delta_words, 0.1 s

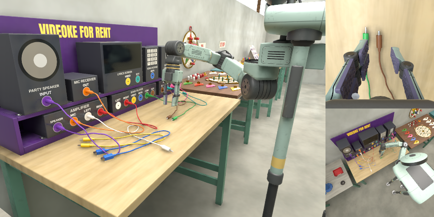R 36 287 1004, -8 99 -13, -87 0 49, 38. Base. Camera 369, 0 31 95, 100 -1 0

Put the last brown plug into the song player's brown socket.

R right 1 down 6 away 2 tipaway 0
